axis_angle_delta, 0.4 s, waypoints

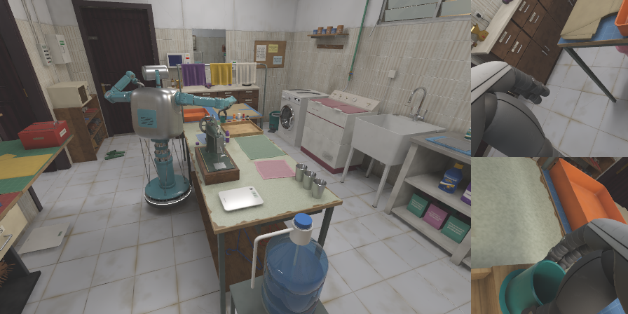R 476 -453 883, 1 2 -100, 21 98 2, 52, tips 15 11 124, 21 78 125, 3 78 125. L 391 411 1095, 0 0 -100, -100 0 0, 96, tips 15 12 123, 21 -106 124, 4 -106 125. Base. Camera -1637 -1167 1576, 86 23 -46, 27 -96 1

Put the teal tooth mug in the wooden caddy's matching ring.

right position: 0.0 -0.1 0.0; rotation: 0.78 0.29 -0.55 0.1; gripper: 6.9; thumb: 0.0 -0.8 0.0; index: 0.0 1.2 0.0; middle: 0.0 1.1 0.0
left position: 0.0 0.0 0.0
base: 0.0 0.0 0.0
